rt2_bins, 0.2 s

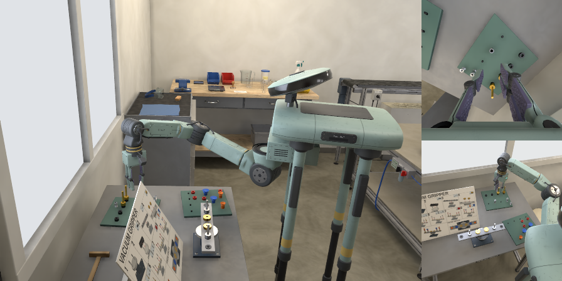R 747 194 145, -2 0 -100, 64 77 -1, 34. Base. Camera 183 1428 860, 19 -91 -36, -98 -21 4

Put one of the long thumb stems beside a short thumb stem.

0 157 122 119 128 128 196 183 128 128 128
